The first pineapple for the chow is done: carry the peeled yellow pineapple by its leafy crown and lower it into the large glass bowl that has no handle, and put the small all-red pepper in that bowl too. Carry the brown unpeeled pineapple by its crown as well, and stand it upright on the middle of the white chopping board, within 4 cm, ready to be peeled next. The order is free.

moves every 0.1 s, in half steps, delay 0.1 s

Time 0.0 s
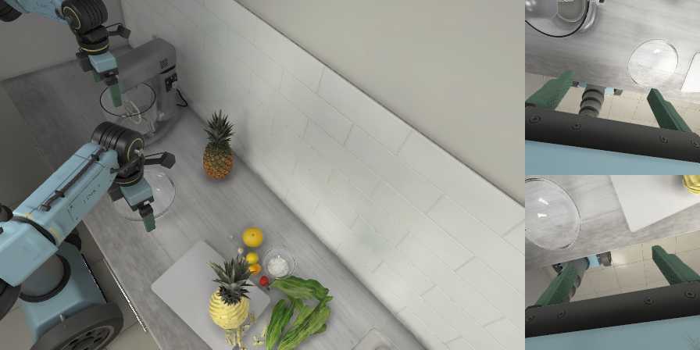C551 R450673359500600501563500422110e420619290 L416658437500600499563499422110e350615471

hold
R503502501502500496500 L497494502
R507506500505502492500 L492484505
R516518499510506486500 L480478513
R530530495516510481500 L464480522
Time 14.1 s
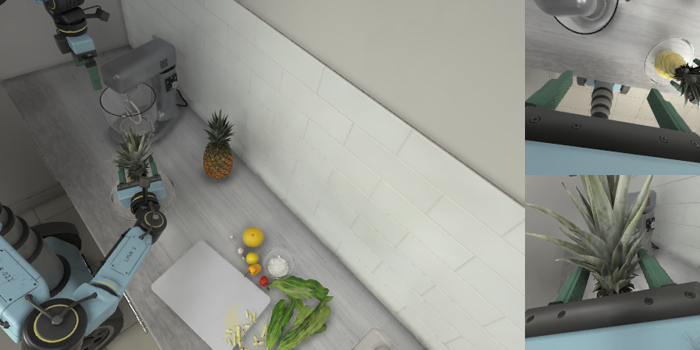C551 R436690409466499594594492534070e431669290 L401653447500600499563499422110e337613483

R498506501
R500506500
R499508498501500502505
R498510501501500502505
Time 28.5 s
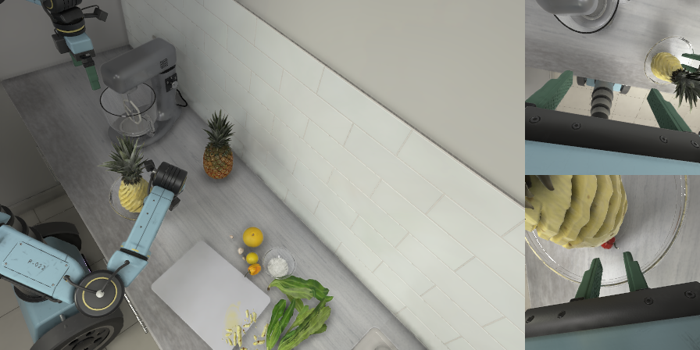C551 R450726395474594520557498582032e438691316 L401653447500600499563499422110e337613483

hold
R495532496499500506500
R499510494501500509500
R505482490502500511500
R515452486505502511500
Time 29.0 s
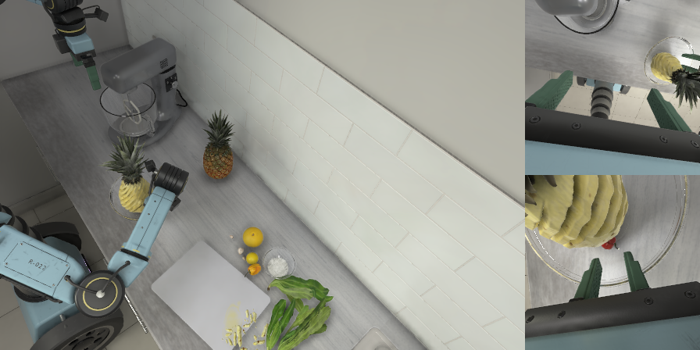C551 R450726395471593521557499582034e438691316 L401653447500600499563499422110e337613483

R519428488509502511500
R515426491510500513500e511468495
R521438496511506517500e511466495
R529452505514514519500
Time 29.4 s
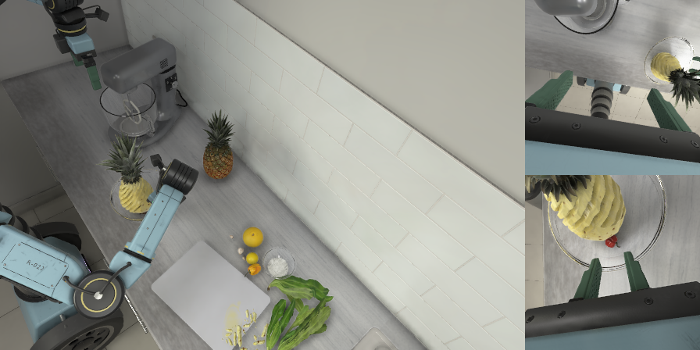C551 R453713393464589526558500582034e440686315 L401653447500600499563499422110e337613483

R532468518518520522500
R531484528518522522500
R534498536520522521500
R536502539523520521540
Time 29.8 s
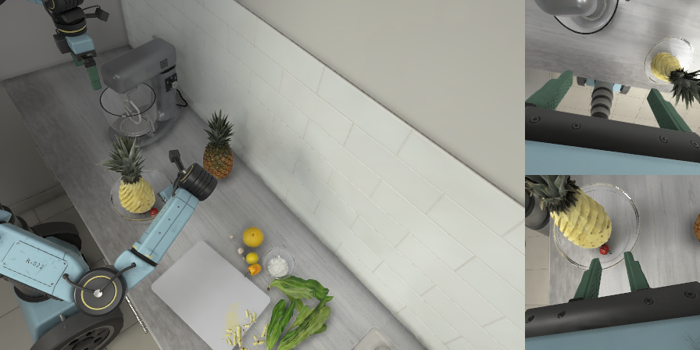C551 R460705396455579542568500573034e441684316 L401653447500600499563499422110e337613483

R538504538523520521540
R539504540523522519540
R539506540525522517540
R540504539524522516540
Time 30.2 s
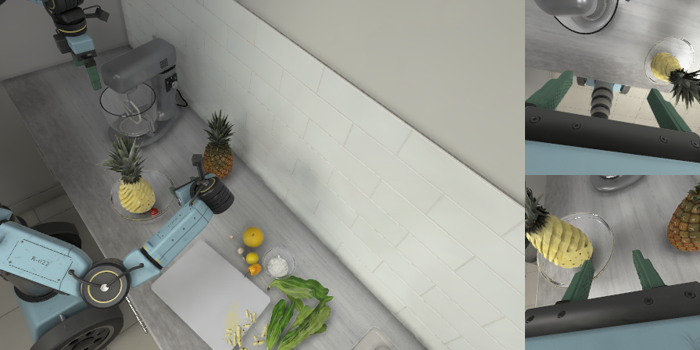C551 R468706404452562562579500562065e441688322 L401653447500600499563499422110e337613483

R544502536524522516531
R544500536526522515500
R545498535527522514500
R547494534527522514500
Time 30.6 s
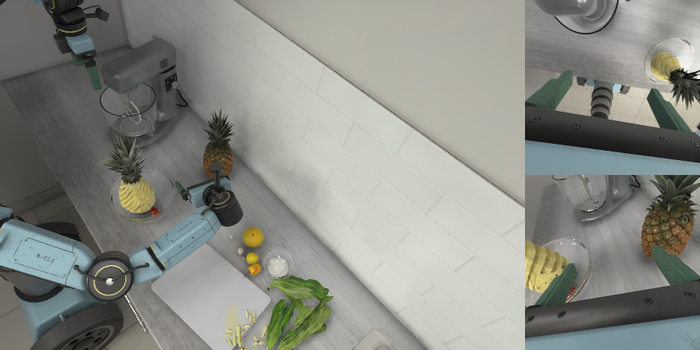C551 R478706413457542579588500548110e440693328 L401653447500600499563499422110e337613483

R548490532528522511500
R547486530527522509500
R541486529527522509500
R533486527526520508500
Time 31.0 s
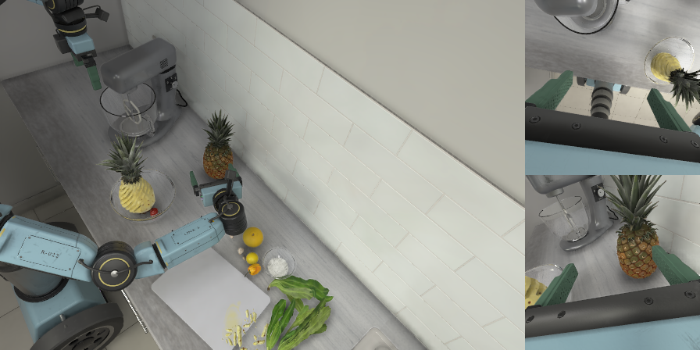C551 R488704419468520592594500533110e439696335 L401653447500600499563499422110e337613483

R521490522520514506500
R511492517514510503500
R502496511507506500500
hold
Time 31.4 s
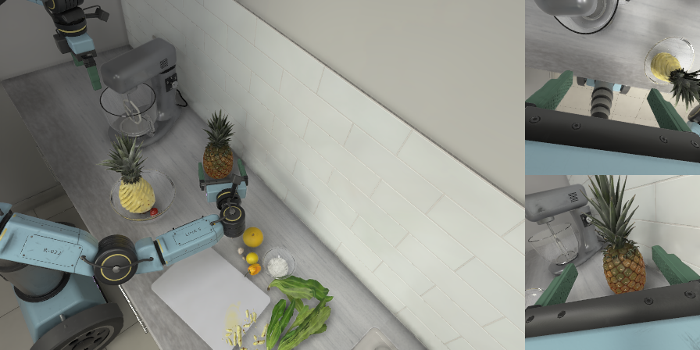C551 R494701424478504597598501522110e438699339 L401653447500600499563499422110e337613483

hold
hold
R500500514
R500498531
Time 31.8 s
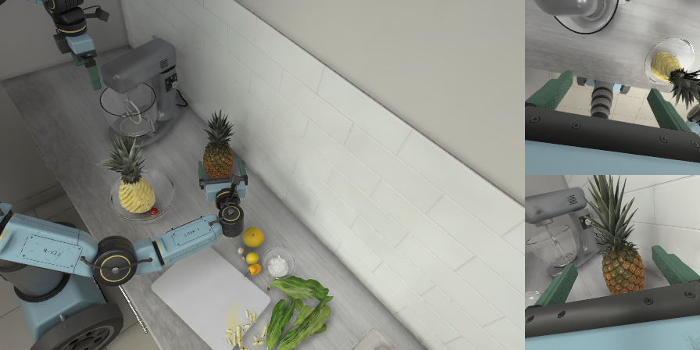C551 R494701425479503598598500521110e437699339 L401653447500600499563499422110e337613483

R497498549
R495498560
R493500556
R491500546
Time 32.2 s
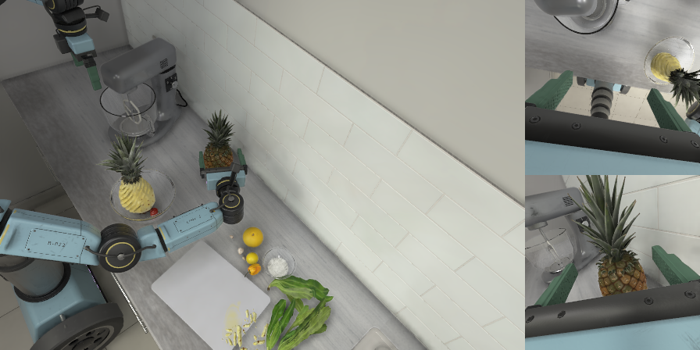C551 R493701436479503598598500521110e438697346 L401653447500600499563499422110e337613483

R490502541
R492502540
R493502537
R493500530
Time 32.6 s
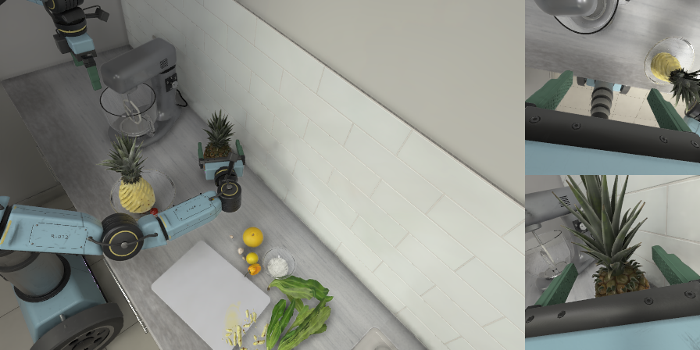C551 R491701445479503598598500521110e438696353 L401653447500600499563499422110e337613483

R498500515
hold
R500500500
R500500500500500500497
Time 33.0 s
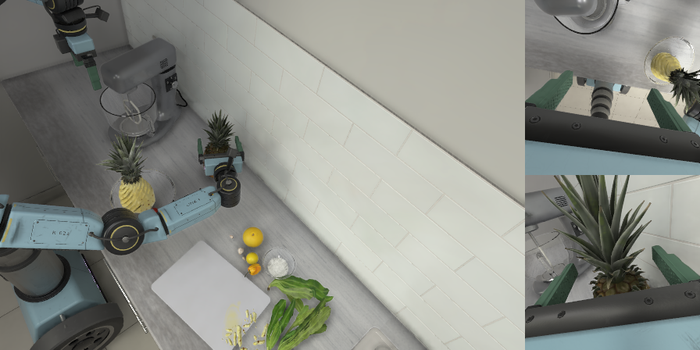C551 R490701449479503598598500521110e437695356 L401653447500600499563499422110e337613483

hold
R500500500500500500497
hold
R499500498500500500497
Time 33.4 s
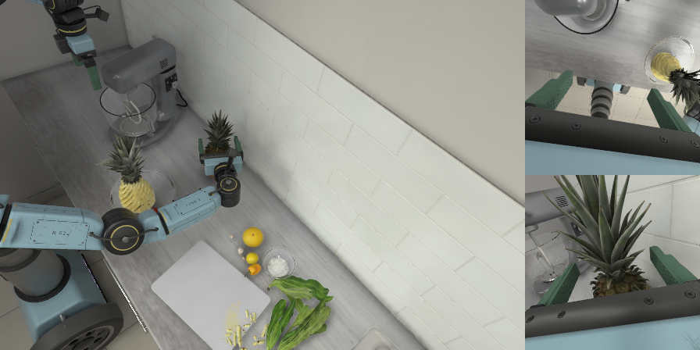C551 R490701449479503598598500521104e437695356 L401653447500600499563499422110e337613483

hold
R500500500500500500497
hold
R500500500500500500497
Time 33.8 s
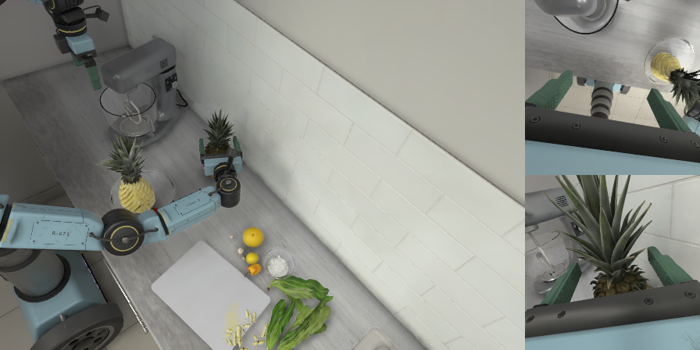C551 R490701448479503598598500521098e437696356 L401653447500600499563499422110e337613483

R500500500
R500500500500500500497
hold
R500500500500500500497
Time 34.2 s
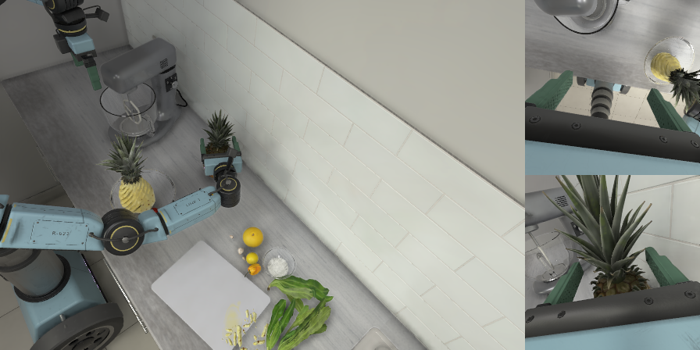C551 R490701448479503598598500521092e437696356 L401653447500600499563499422110e337613483

hold
R500500500500500500497
hold
R500500500500500500497
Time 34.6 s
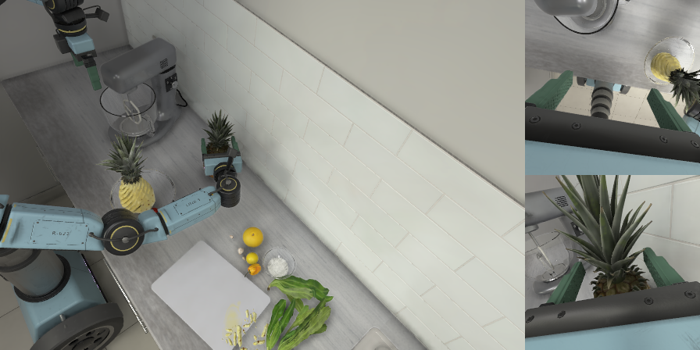C551 R490701448479503598598500521086e437696356 L401653447500600499563499422110e337613483

hold
R500500500500500500497
hold
R498500501500500500497
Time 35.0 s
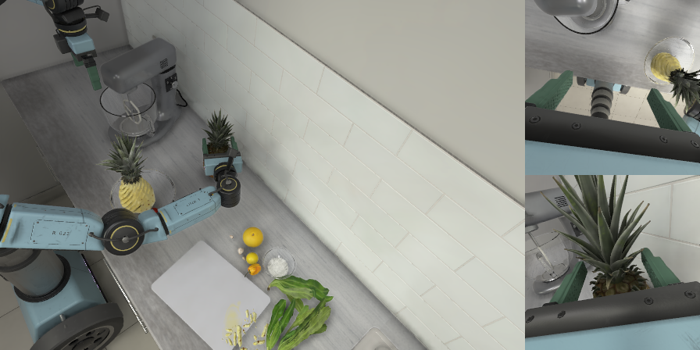C551 R490701448479503598598500521080e437695356 L401653447500600499563499422110e337613483

hold
R499500498500500500497
hold
R500500500500500500497
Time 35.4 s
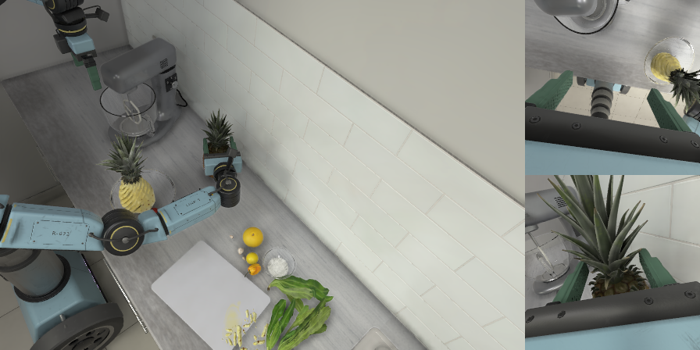C551 R490701448479503598598500521074e437696356 L401653447500600499563499422110e337613483

hold
R498500501500500500497
hold
R500500500500500500497
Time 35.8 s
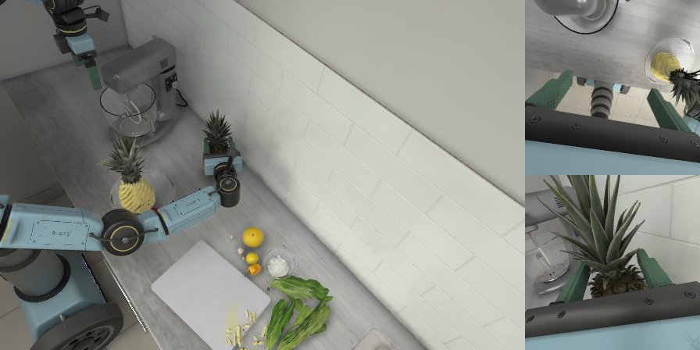C551 R490701449479503598598501521069e437696356 L401653447500600499563499422110e337613483

hold
R500500500502500499497
hold
hold
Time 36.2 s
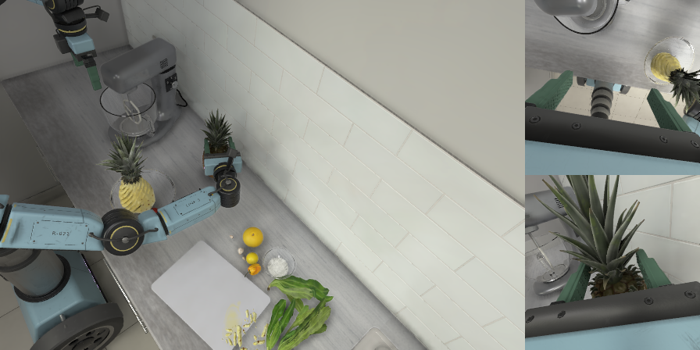C551 R490701449479503598598501521067e437696356 L401653447500600499563499422110e337613483

R500500500499500498497
hold
hold
R501482494501500497495
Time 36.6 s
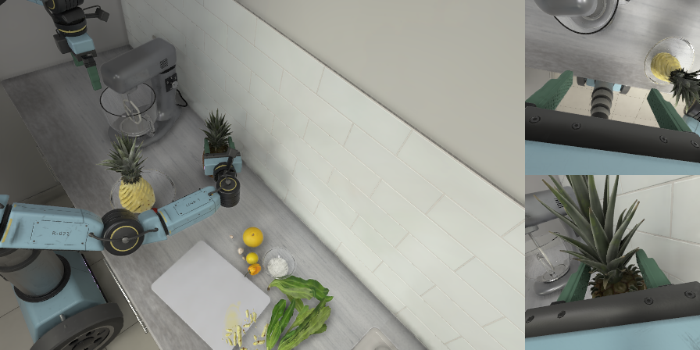C551 R490701449479503598598501521066e437696356 L401653447500600499563499422110e337613483

R504466483
R508450453503502498500e502508454
R508444422504504500505e500516432
R510454402
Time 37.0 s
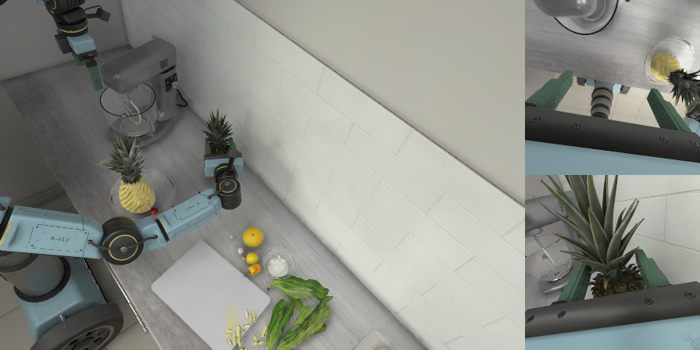C551 R491696442480504598598501520065e438697350 L402653447500600499563499422110e337613483

R511464397503502501500
R510472395504504500500
R507476394504504500500
R507476394504504500500
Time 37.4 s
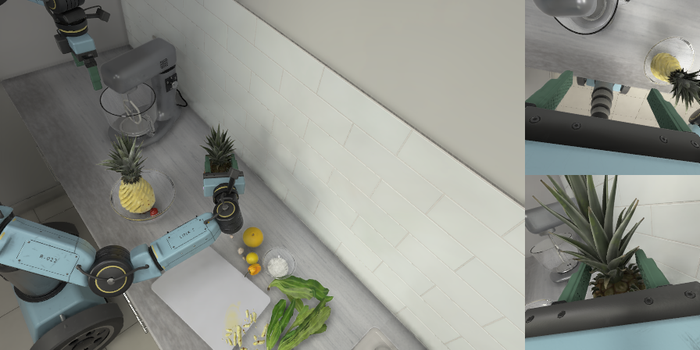C551 R493691419483505598599501517064e437699332 L402653447500600499563499422110e337613483

R506478393503504498500
R506480393503506498500
R506480393504506500500
R505482394503508501500e474494436
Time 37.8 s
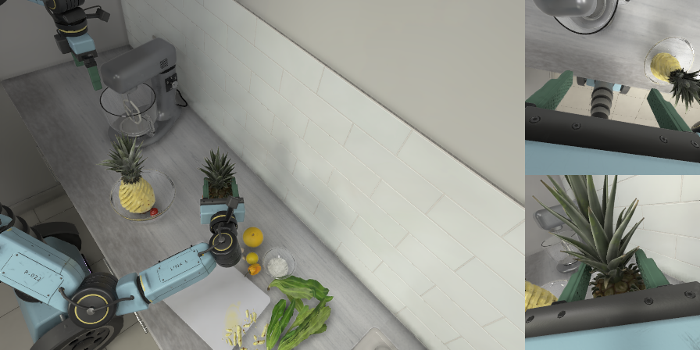C551 R495689395487505599599501513064e434698315 L402653447500600499563499422110e337613483

R503484395503510501500
R500486394504510500500
R501490391503512498500
R498494391502512499500
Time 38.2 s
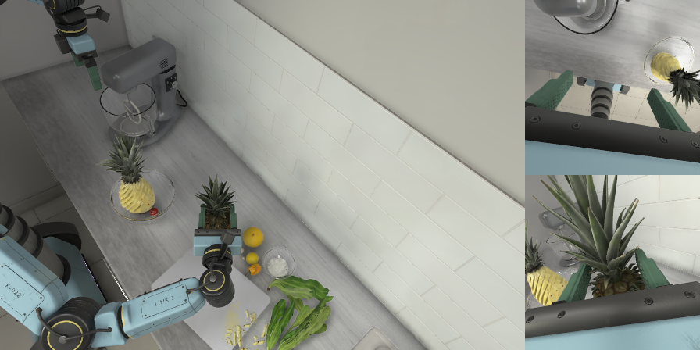C551 R496688372494504600600501506064e428696300 L402653447500600499563499422110e337613483

R495500393502514499500
R495506397504514500500
R496512406504510500500e470506474
R500512427503506498500
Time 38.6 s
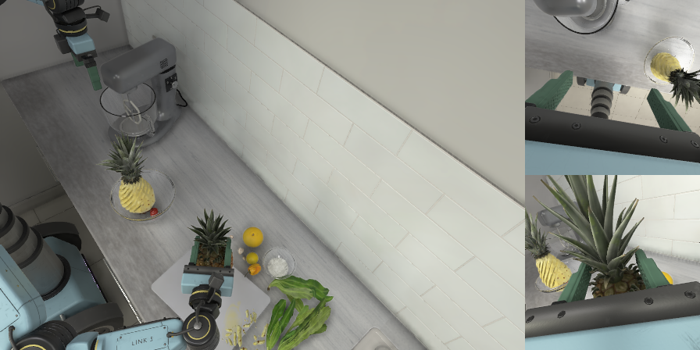C551 R495690349503504600600501497064e419693288 L401653447500600499563499422110e337613483

R501508452502504499500
R500500477503502501505
R499494491
hold
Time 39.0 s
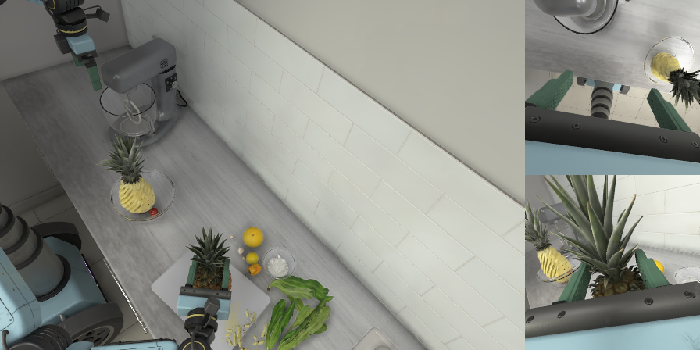C551 R495693340506504600600501494064e417693286 L402653447500600499563499422110e337613483

hold
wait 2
R498492501503500498500
R498494501
R497498499
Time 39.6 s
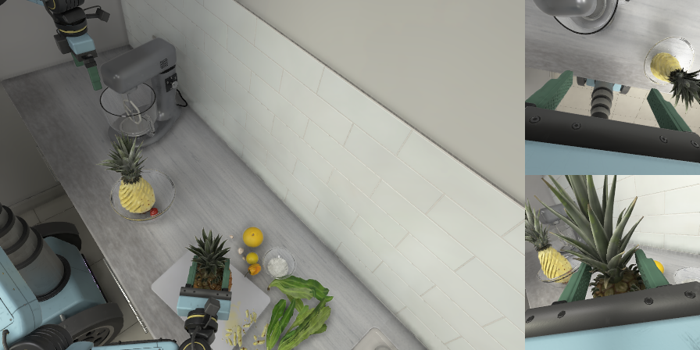C551 R495693340506504600600501494064e417694286 L402653447500600499563499422110e337613483

R497502499
R497504499
R497504499
R497504499
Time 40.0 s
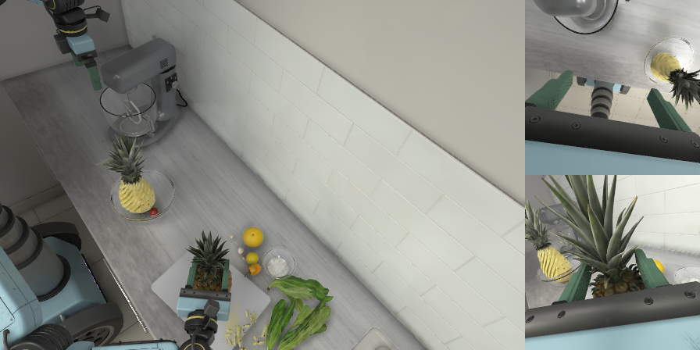C551 R495694340506503600600501494064e417694286 L402653447500600499563499422110e337613483

R497504499
R499504498
R499504498
R497504499
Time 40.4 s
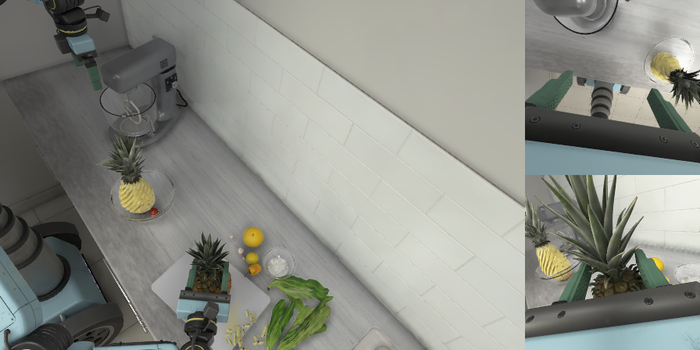C551 R495697340506503600600501494064e416695287 L402653447500600499563499422110e337613483

R496504500
R497504499
R497504499
R497504499
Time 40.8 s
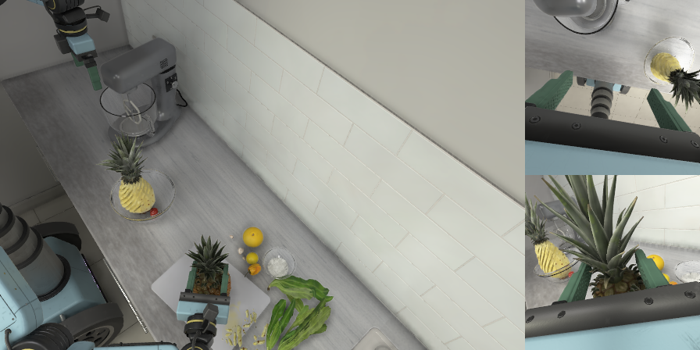C551 R495699340506503600600501494064e416696287 L402653447500600499563499422110e337613483

R498504501
R498504501
R498494501
hold
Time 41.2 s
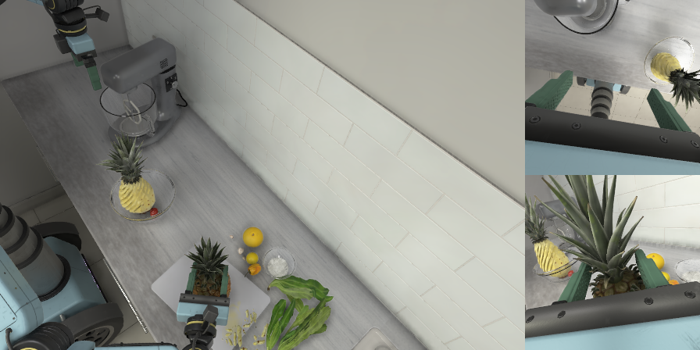C551 R495700340506503600600501494064e416696287 L401653447500600499563499422110e337613483

R500494500502500499505
hold
hold
hold
R498494501501500497540
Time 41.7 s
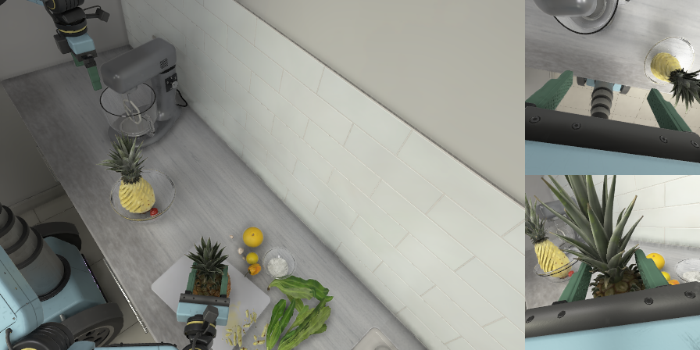C551 R495700340506503600600501494063e416696287 L401653447500600499563499422110e337613483

R498498501499500498540
R498504501497500499538
hold
hold
